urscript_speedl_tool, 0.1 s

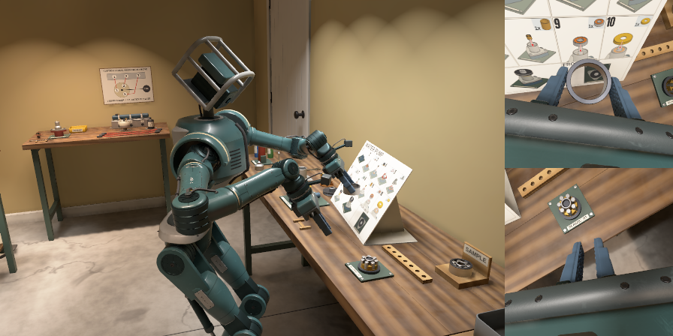R 195 512 1056, 55 83 -4, -7 0 -100, 17. L 341 505 1383, 60 79 -14, -22 0 -97, 60. Base. Camera 676, -1 29 96, 100 3 0

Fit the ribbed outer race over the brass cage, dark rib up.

speedl(in_tool([0.000, 0.000, 0.000, 0.00, 0.00, 0.00]), a=5) # right
rq_move(216) # right
speedl(in_tool([0.000, 0.000, 0.000, 0.00, 0.00, 0.00]), a=5) # left
rq_move(129) # left
set_base([-0.032, -0.132, -0.55])
